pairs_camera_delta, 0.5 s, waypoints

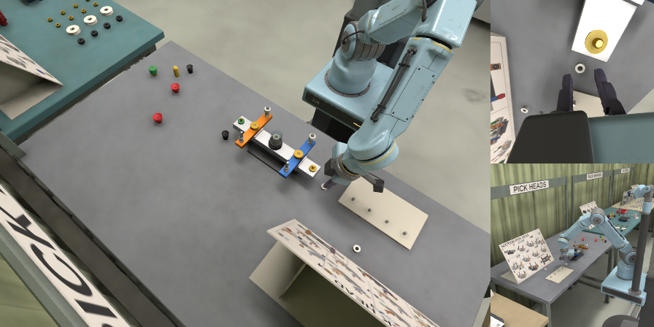R 221 52 807, -25 45 86, 16 -85 49, 31. Base. Camera 775, 1 -50 -86

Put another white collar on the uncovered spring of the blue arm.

position x=+1 y=+17 z=+34 rotation rx=+0.0 ry=-0.5 rz=+0.0 grip=+1 | base forward=+0 left=+0 turn_left=+0.0
